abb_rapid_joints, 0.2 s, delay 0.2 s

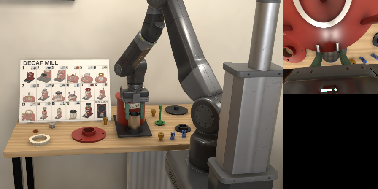R joints -33 41 97 0 42 34, 469 194 81, 0 0 -100, -1 -100 0, 53. Torso joints 491. Base. Camera -926 435 652, 93 -18 -32, -18 -98 3
MoveAbsJ [-33.5,41.2,97.2,0.2,41.6,34.1], vmax, fine, tool0;
g_MoveTo 52.7;
Set_torso [490.8];
Set_base [0.0,0.0,0.0];

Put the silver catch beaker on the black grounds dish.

MoveAbsJ [-33.5,41.2,97.1,0.2,41.7,34.1], vmax, fine, tool0;
g_MoveTo 63.7;
Set_base [0.1,-0.1,0.0];
